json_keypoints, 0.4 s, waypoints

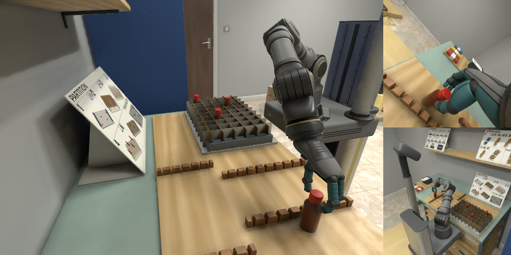R 383 492 93, 0 0 -100, 0 100 0, 36, tips 13 15 104, 18 64 106, 3 64 106. Base. Camera 662 751 402, -15 -89 -44, -98 19 -5
{"arm": {"points": [383.0, 492.2, 213.1, 383.2, 463.6, 93.2, 383.1, 519.7, 92.9], "thumb": [13.2, 15.2, 104.4], "index": [17.9, 63.9, 105.8], "middle": [2.9, 63.8, 105.6]}, "base": [0.0, 0.0, 0.000]}

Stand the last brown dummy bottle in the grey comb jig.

{"arm": {"points": [383.0, 492.3, 213.1, 383.2, 480.1, 93.2, 383.2, 503.2, 93.0], "thumb": [14.2, 26.2, 104.4], "index": [17.9, 51.9, 104.8], "middle": [3.9, 52.8, 104.6]}}
